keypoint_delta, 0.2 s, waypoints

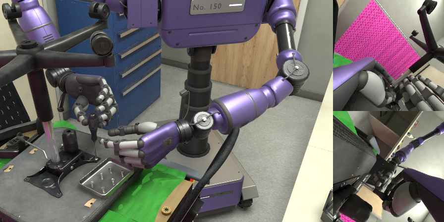R -244 704 1086, 11 4 -99, 99 2 11, 26, tips 25 59 216, 37 111 220, 7 111 220, -22 104 212, -48 108 191. L -180 758 1060, -96 14 25, 26 0 97, 20, tips 26 -50 217, 36 -117 220, 4 -75 129, -17 -70 116, -38 -68 104. Camera 1605, 1 52 86, 100 -2 0

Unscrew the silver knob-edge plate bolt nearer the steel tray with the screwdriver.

R500503500516501503486501499t512527491i499483495m500491497r500500500 L496501501498500493502500507t501489498i499503498m500499495r500499495l501499495
